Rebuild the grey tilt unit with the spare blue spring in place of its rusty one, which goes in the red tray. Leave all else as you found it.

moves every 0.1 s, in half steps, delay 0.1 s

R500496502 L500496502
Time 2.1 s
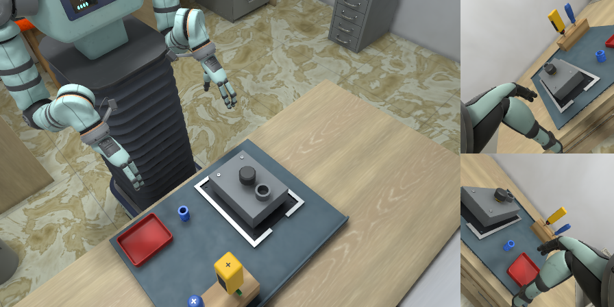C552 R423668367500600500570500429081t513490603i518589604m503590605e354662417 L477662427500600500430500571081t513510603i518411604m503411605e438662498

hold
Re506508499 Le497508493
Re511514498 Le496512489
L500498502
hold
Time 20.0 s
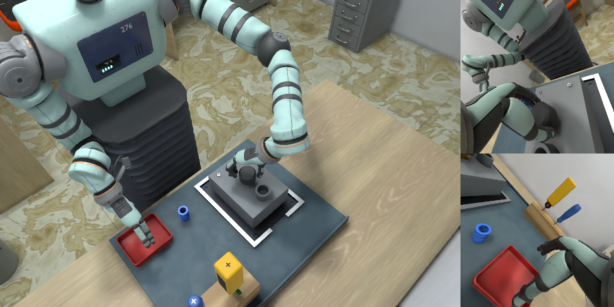C552 R428691342500600500567500425081t513490603i518589604m503590605e378689407 L496684376499600499597501474050t512492605i517429606m503429605e514635439

L500496502501572496500i500509500m500505500
L500496502501540496500t500501500i500504500m500505500
L498498502500514498500t499501500i500504500m500505500
Lt499494499i500504499m500501499
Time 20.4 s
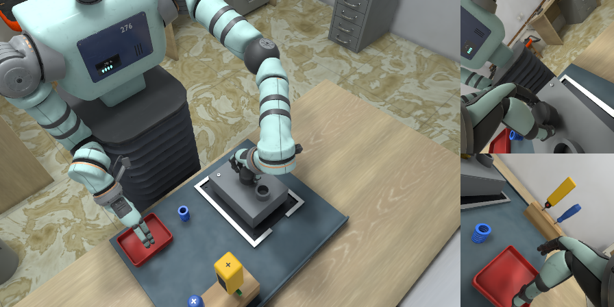C552 R428691341500600500567500425081t513490603i518589604m503590605e378689407 L496684376499600499570500429042t514490605i517435606m503434605e507631429

Lt500486498i500508498m500502499
Lt501481498i500510498m500503499
Lt500485498i500508498m500502499
L497496503500476498500t500491499i500506499m500501500
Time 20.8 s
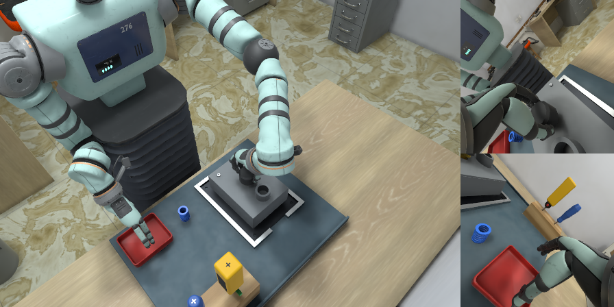C552 R428691341500600500567500425081t513490603i518589604m503590605e378689407 L496684376499600499569500428039t514488604i518437605m503437605e506631428

L497496503500432498500t500489499i500507499
L497496503500402500500
L499496504500392502500t501487499i499508499
L499496504498390500500t502485498i499508499m500502500
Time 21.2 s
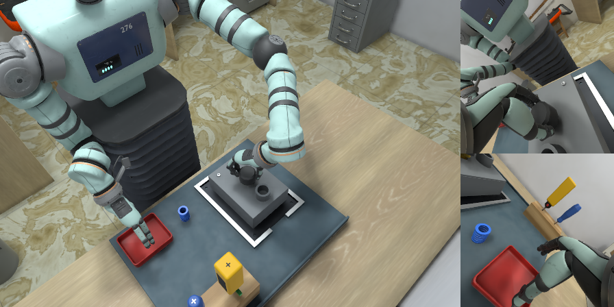C552 R428691341500600500567500425081t513490603i518589604m503590605e378689407 L496684376501600500597499475039t512489605i518437605m503437605e512634437

L498496502498390500500t503484497i499510498m500503499
L498498502500392502500
L500498502500392502500t504482497i499513498m500507499
L500498502498392500500e520504570
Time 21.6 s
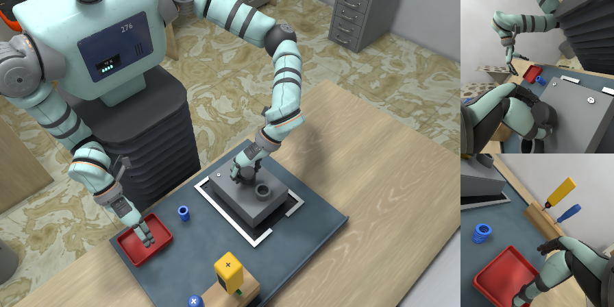C552 R428691342500600500567500425081t513490603i518589604m503590605e378689407 L496684376501600501583499555038t512487604i518436605m503436605e521639456

L499498504498392500500
L497498503500392500500e505506532
L497498503500392500500t503484497i499515497m501507498
L497498503500390500500
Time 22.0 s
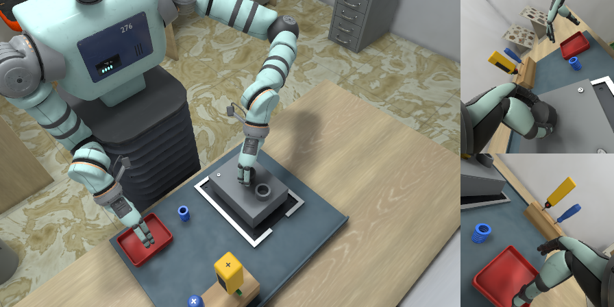C552 R428691341500600500567500425081t513490603i518589604m503590605e378689407 L496684376500600501516499599037t513486604i518436606m503436606e524640467

L497498503500390500500t503486498i499514497
L497498503500390498500
L497498503500390498500
L497498503500400498500t501493499i499507499m500504499
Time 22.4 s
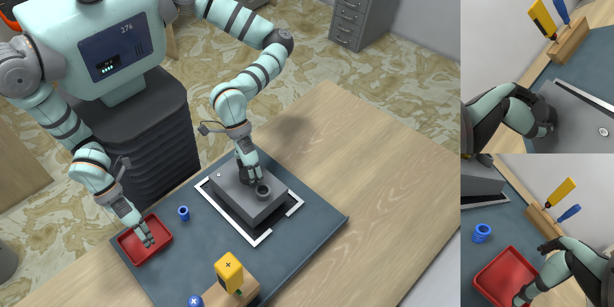C552 R428691341500600500567500425081t513490603i518589604m503590605e378689407 L496684376499600501437499578037t514486605i518435606m503436605e520645460

L497496503500416498500t499500500i500501500m500500501
L497496503501468496500t499501500i500499500m500499500
L497498503502544498500t499502500i500499500m500498500
L499498504502592500500t499502500i500499500m500498500
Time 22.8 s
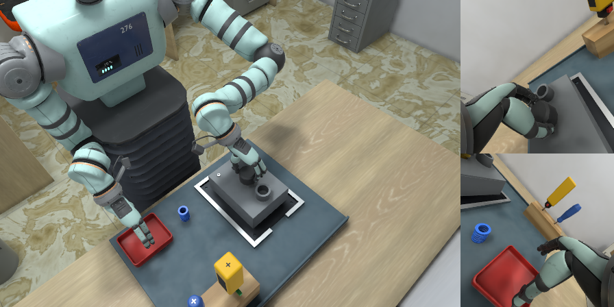C552 R428691341500600500567500425081t513490603i518589604m503590605e378689407 L496684376499600500412499548041t515487605i518433606m503435606e514649450

L499498504500608500500t499503500i500498500m500498500
L498498502498610500500t499505500i500495500m500495500
L498496500500610500500t499503500m501495499
L498496500500610500500i499498499
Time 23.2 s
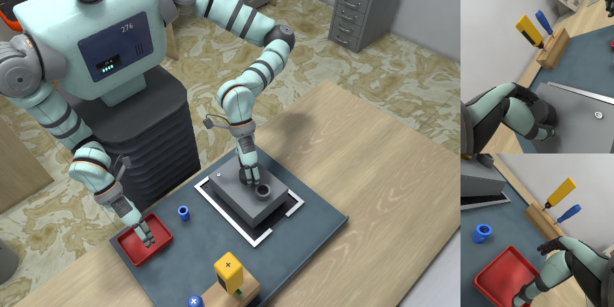C552 R428691342500600500567500425081t513490603i518589604m503590605e378689407 L496684376500600501475499597049t514491605i518429606m503430606e521645464

L500496500500608502500m500499500
L500496500500608502500i500501500m500501500
L500496500500608502500i500501500
L500496500500608502500
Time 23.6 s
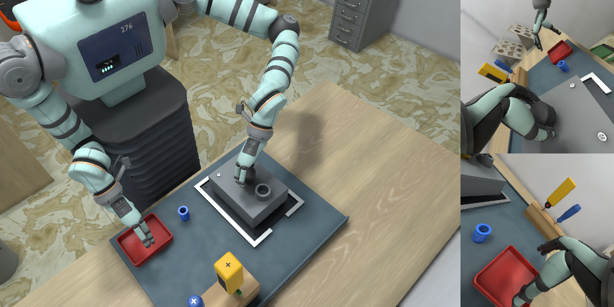C552 R428691342500600500567500425081t513490603i518589604m503590605e378689407 L496684376501600501555498584051t513492605i518428605m503428605e525638466

L498496500500608502500
L496496499500608500500
L496496501500610500500
L498496502500610498500
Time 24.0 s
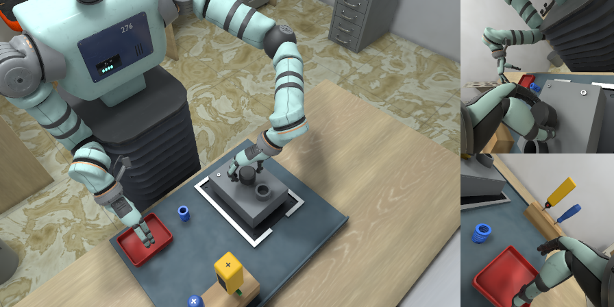C552 R428691342500600500567500425081t513490603i518589604m503590605e378689407 L496684376500600500599500516050t513492605i518429605m504429605e520637452

L498496502500608498500
L498496502500600498500t500496500i500505500m500505500
L500498502501584496500
L500498502501558496500t500496500i500505500m500505500
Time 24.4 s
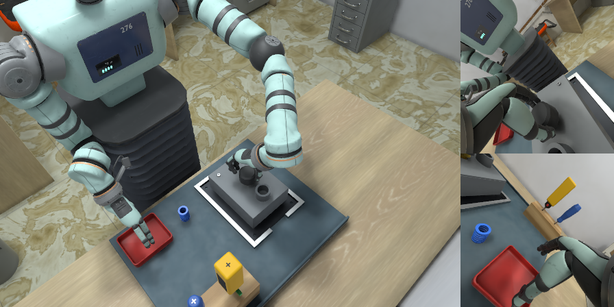C552 R428691341500600500567500425081t513490603i518589604m503590605e378689407 L496684376499600499581501442047t513491605i518432605m504431605e510632433

Lt499501500i500505500m500505500
L499496504500506498500t499500500i500502500m500502500
Lt499494500i500503500
Lt500486498i500506499m500502499
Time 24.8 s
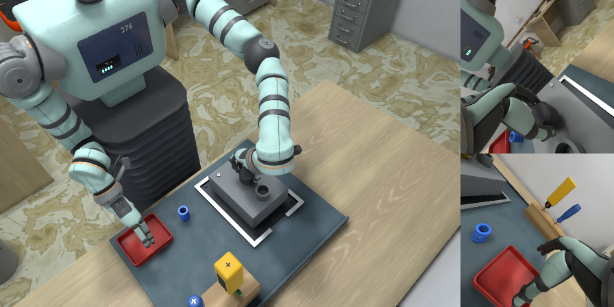C552 R428691342500600500567500425081t513490603i518589604m503590605e378689407 L496684376499600499569500428042t514491605i518435605m504436605e507631428

L500498502500500498500t500482497i500510498m500503499
L498498502500492498500t500484497
L497496503500454498500t500483497i499512498m500505499
L497496503500414500500i499512498
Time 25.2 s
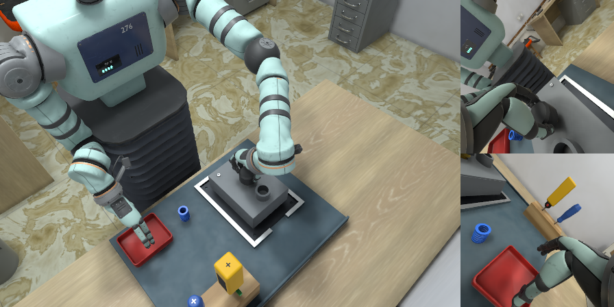C552 R428691341500600500567500425081t513490603i518589604m503590605e378689407 L496684376500600500575500434038t514488605i518437605m504437605e507631429

L497496503500396500500
L498496502498392500500
L500496502498390500500
L500496502500392500500
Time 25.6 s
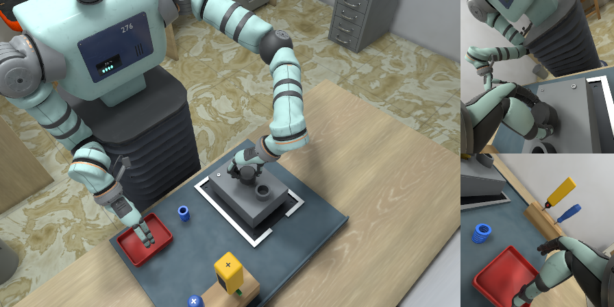C552 R428691342500600500567500425081t513490603i518589604m503590605e378689407 L496684376501600500600499506038t512488605i518437605m503438605e517636444

L500498502500392500500
L500498502498392500500t504483497
L499498504498392500500
L499498504498392500500
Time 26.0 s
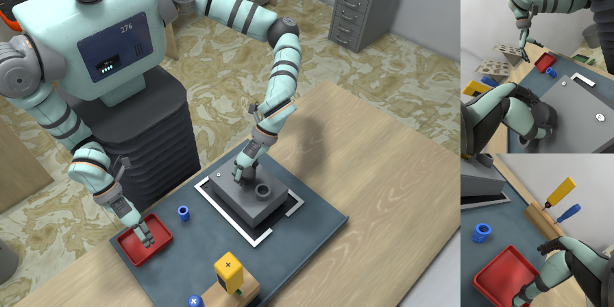C552 R428691342500600500567500425081t513490603i518589604m503590605e378689407 L496684376501600501562499578037t512487604i518437605m503437605e524638462

L499498504500392500500e500506518
L499498504500392500500
L497498503500390500500
L497498503500390498500
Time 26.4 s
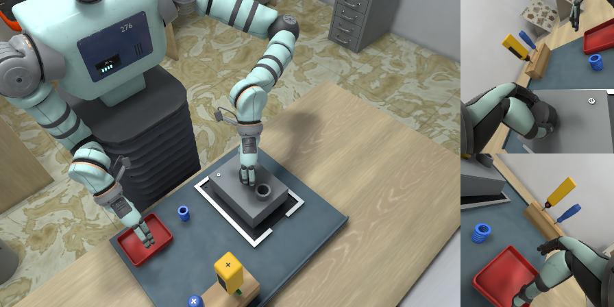C552 R428691341500600500567500425081t513490603i518589604m503590605e378689407 L496684376499600501485499599037t513486604i518435605m503436605e524639467

L497498503500390498500t502486497i499514497m500507498
L497498503500394498500t501489498i499511498m500506499
L497496503503408497500t500496500i500504500m500502500
L497496503503436497500t499500500i500499500m500499500
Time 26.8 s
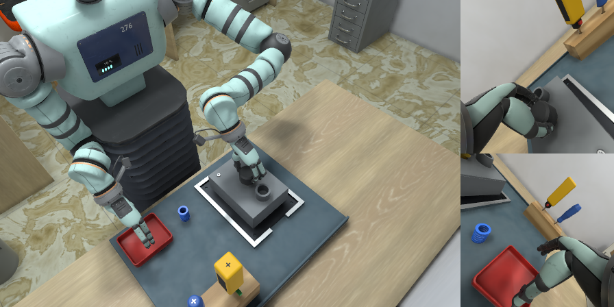C552 R428691341500600500567500425081t513490603i518589604m503590605e378689407 L496684376499600500418499557038t515486604i518435605m503436605e518645455

L497498503500506498500t499501500i500499500m500498500
L499498504500574498500t499502500i500498500m500498500
L501498504500602498500t499503500i500498500m500498500
L499496504500610500500t499506500i500496500m500495500
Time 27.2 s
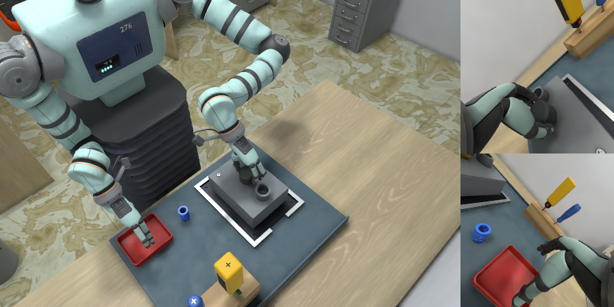C552 R428691342500600500567500425081t513490603i518589604m503590605e378689407 L496684376500600501430499571042t514487605i518432606m503433605e517646455

L498496502500610500500t499504500m501495500
L498496500500610500500i499498500
L500498500500610500500i499500500m501500500
L500496500500610500500m500501500
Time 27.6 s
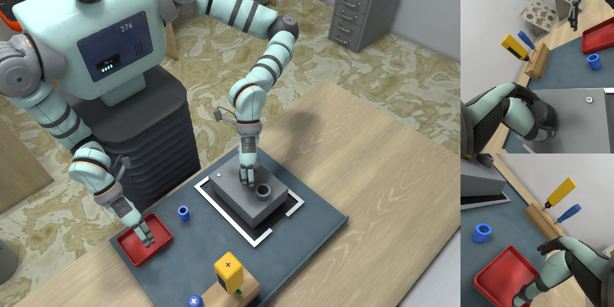C552 R428691342500600500567500425081t513490603i518589604m503590605e378689407 L496684376501600501506499600051t513492605i518428606m504428605e524639467

L502496500500608502500i500501500
L500496498500608502500
L498496500500608502500
L496496499500610500500
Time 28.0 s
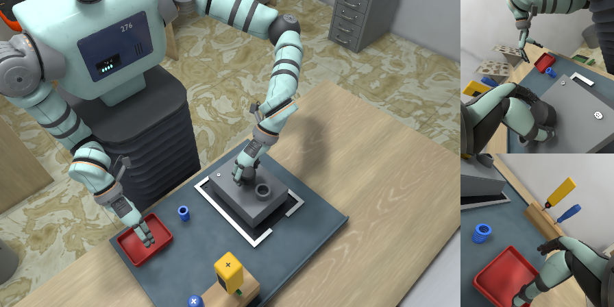C552 R428691342500600500567500425081t513490603i518589604m503590605e378689407 L496684376501600500578499563050t513492605i518429606m503429605e524636462

L496496499500610500500
L496496501500610500500
L498496502500608498500
L500496502501606496500t500498500i500502500m500503500
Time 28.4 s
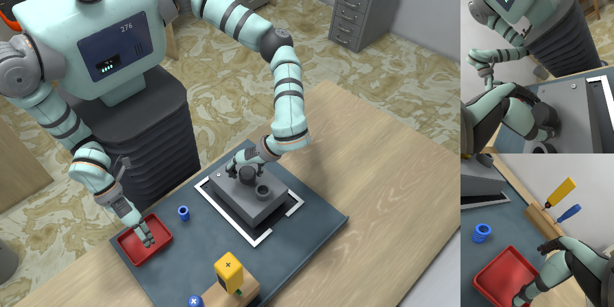C552 R428691342500600500567500425081t513490603i518589604m503590605e378689407 L496684376499600499599501485050t513492605i518429606m503429605e517635444

L500496502501592496500t500495500i500507500m500505500
L498496502500572498500i500504500m500505500
L500498502500542498500t500501500i500505500m500505500
L500498502501514496500i500505500m500505500
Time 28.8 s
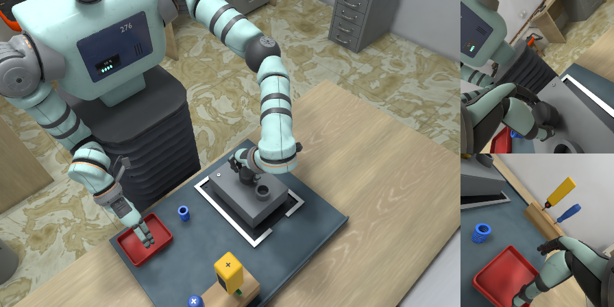C552 R428691341500600500567500425081t513490603i518589604m503590605e378689407 L496684376498600499571501430043t513490605i518434606m503434605e508630429

Lt500497500i500502500m500500499
L501496504t500490499i500505499m500501500
Lt501484498i500508498m500502499
L500498502500492500500t501483497i500510498m500504499
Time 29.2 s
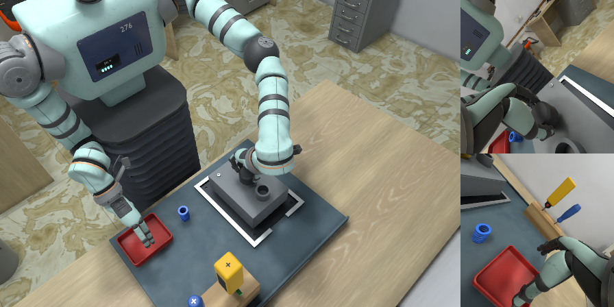C552 R428691342500600500567500425081t513490603i518589604m503590605e378689407 L496684376500600499570500428039t512488605i518437605m503436605e507630428

L497496503500454500500t502483497i500512498m500506499
L497496503500414500500t502483497
L499496504500396500500
L499496504500390500500
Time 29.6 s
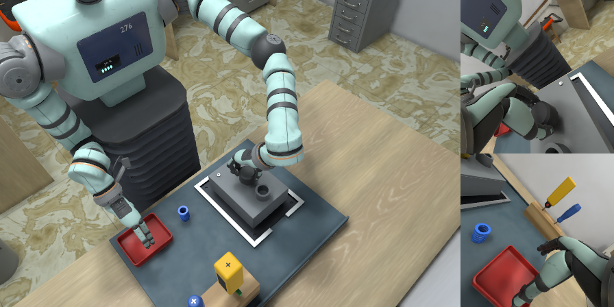C552 R428691341500600500567500425081t513490603i518589604m503590605e378689407 L496684376500600500594500465037t512487604i518438605m503438605e511632434

L499496504498390500500
L499496504498390500500
L499496504500392500500t505483497
L499496504500390500500
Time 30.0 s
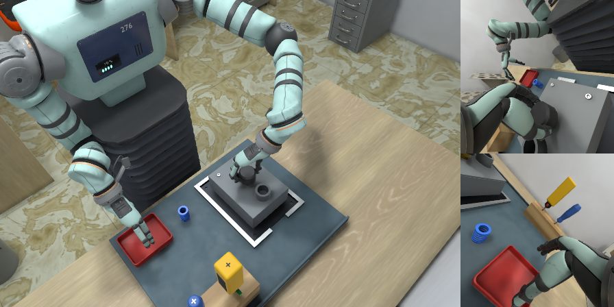C552 R428691341500600500567500425081t513490603i518589604m503590605e378689407 L496684376501600501589499546037t510487604i518438605m503437605e521637454

L499498504498390500500
L499498506498392500500
L497498505500394500500
L495498505500392500500t505485498i499514497m501507499
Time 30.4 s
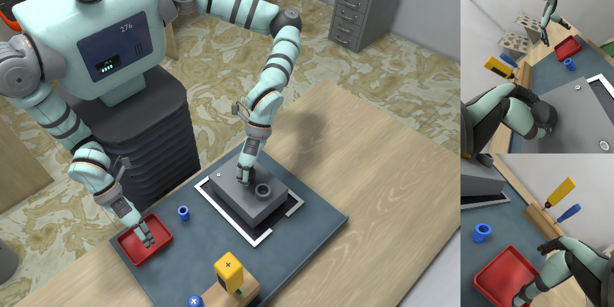C552 R428691342500600500567500425081t513490603i518589604m503590605e378689407 L496684376501600501526498597037t511485604i518436606m503436605e526635466

L495496503498390500500
L495496503498390500500
L495498503500390500500
L495498503500392498500t503489498i499510498m500505498
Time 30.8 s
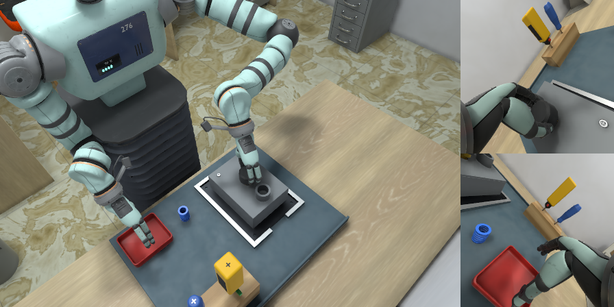C552 R428691342500600500567500425081t513490603i518589604m503590605e378689407 L496684376499600501446499584037t514485605i519436606m504436605e523639462

L495496503500408498500t500496500i499503500m500502500
L494496501500436498500t498500500i500499500m500499500
L496496501500504498500t498501500i500499500m500498500
L497498503500574500500t500502500i500499500m500498500
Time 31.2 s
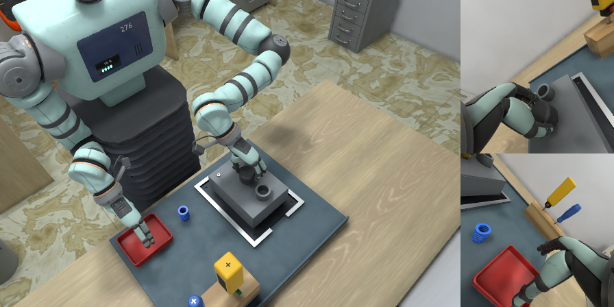C552 R428691341500600500567500425081t513490603i518589604m503590605e378689407 L496684376500600500410499543039t513486605i518434606m503435606e516642448

L497498503500602500500t500503500i500498500m500498500
L498498502500608500500t500506500i500496500m500495500
L498498500500610500500i500496500m501495500
L498496500500610500500m501496500
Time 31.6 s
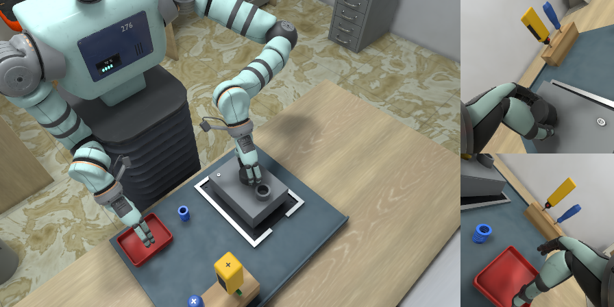C552 R428691342500600500567500425081t513490603i518589604m503590605e378689407 L496684376500600502465499594047t513490605i518430606m503430605e522640462

L498496502500610502500t500501500i499500500m500499500
L500496500500608502500m500501500
L502494498500606502500
L500496500500608502500
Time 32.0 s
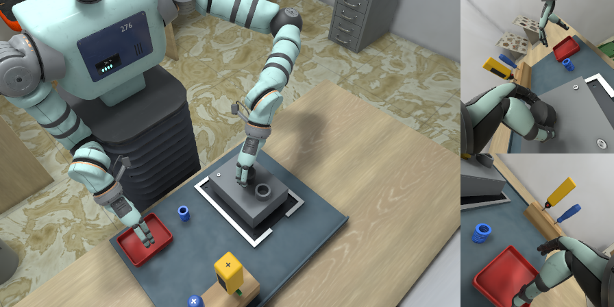C552 R428691342500600500567500425081t513490603i518589604m503590605e378689407 L496684376502600501546498589051t513492605i518429606m504429605e526634466

L496496499500610502500
L496496499500610502500
L496496499500608500500
L496496501500608498500
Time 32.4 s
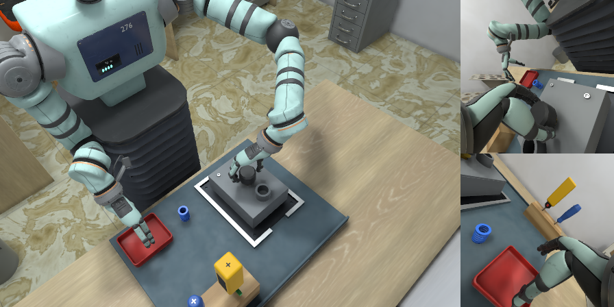C552 R428691342500600500567500425081t513490603i518589604m503590605e378689407 L496684376500600500597500526050t513492605i517429606m504429606e522635454

L498496502500610498500
L498496502500608498500t500498500i500501500m500503500
L498496502500592498500t500493500i500507500m500505500
L500496502501572496500t500496500i500509500m500505500
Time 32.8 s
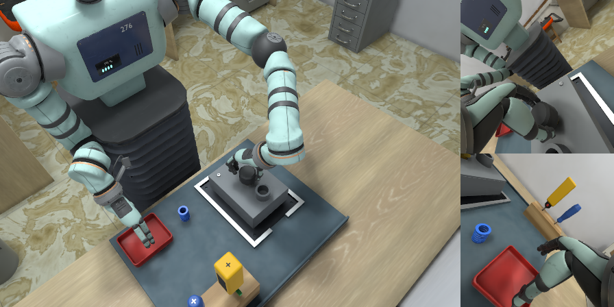C552 R428691341500600500567500425081t513490603i518589604m503590605e378689407 L496684376499600499585501448049t513491605i517429606m504431606e512631435

L499498504501540496500t500501500i500504500m500505500
Lt499500500i500502500m500502500
L500496502500504498500t499493499i500504499m500501499
L500496502t500486498i500509498m500503499
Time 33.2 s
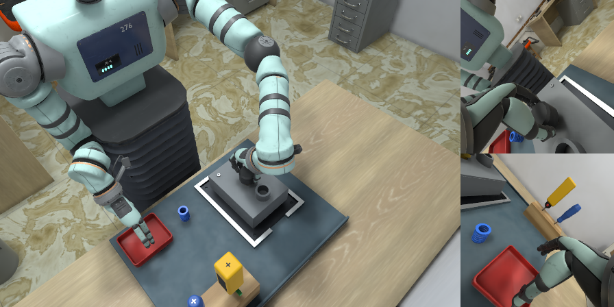C552 R428691342500600500567500425081t513490603i518589604m503590605e378689407 L496684376499600499570500428043t514491605i517435606m504436606e507629428

L498498502500500498500t500482497i500511498m500504499
hold
L497496503500492500500t500483497i500513498m500505499
L497496503500454500500
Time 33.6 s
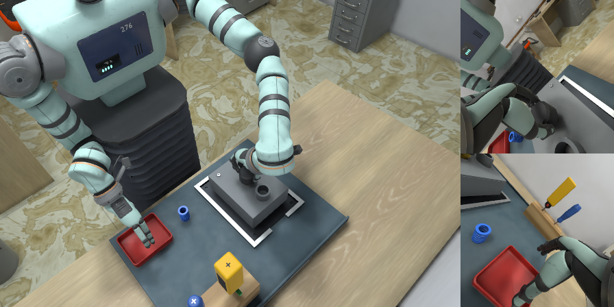C552 R428691342500600500567500425081t513490603i518589604m503590605e378689407 L496684376500600500570500428038t514488604i518437605m504437605e507629428

L497496503500412498500
L497496503500396500500t501482497
L500496502498392500500
L500496502498390500500
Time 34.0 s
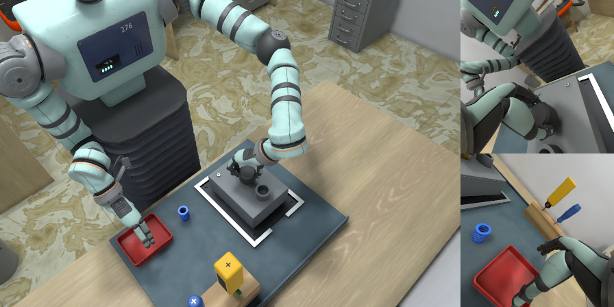C552 R428691342500600500567500425081t513490603i518589604m503590605e378689407 L496684376501600500599499485038t512488604i519438606m504438605e515633439

L500498502500392500500
L500498502500392500500e534498581
L500498502498392500500
L501498504498392500500t504483497i498512497
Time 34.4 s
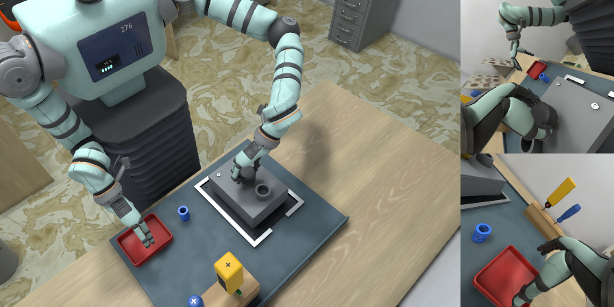C552 R428691342500600500567500425081t513490603i518589604m503590605e378689407 L496684376501600501577498564038t511488604i519438606m504437605e523635458

L501498504500392500500
L499498504500392500500e502504517
L497498503500392500500
L499498504498392500500
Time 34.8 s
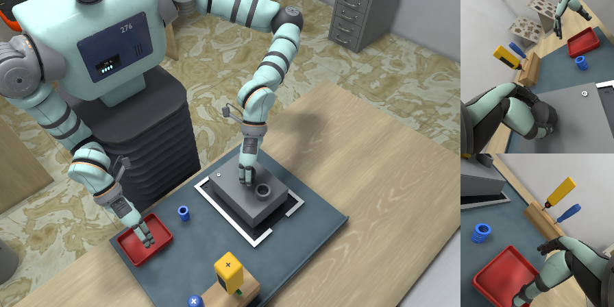C552 R428691341500600500567500425081t513490603i518589604m503590605e378689407 L496684376500600502505498600037t513486604i518436606m503436605e527632466

L499498504498390498500
L499498504500390498500
L497496503502394498500t501489498i499511498m500505499
L497496503503408497500t500496500i500504500m500502500
